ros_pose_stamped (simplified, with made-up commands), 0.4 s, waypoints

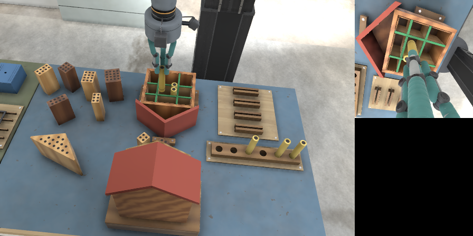R 524 -256 1013, 0 0 -100, -50 -87 0, 19. Base. Camera 1177 -196 1666, -58 0 -81, -8 100 6
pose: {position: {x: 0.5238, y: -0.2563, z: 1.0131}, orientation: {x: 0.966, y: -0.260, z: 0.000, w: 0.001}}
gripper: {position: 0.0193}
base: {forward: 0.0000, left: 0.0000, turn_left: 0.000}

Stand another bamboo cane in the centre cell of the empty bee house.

pose: {position: {x: 0.5237, y: -0.2574, z: 0.9776}, orientation: {x: 0.966, y: -0.260, z: 0.000, w: 0.001}}
gripper: {position: 0.0095}
base: {forward: 0.0000, left: 0.0001, turn_left: 0.000}
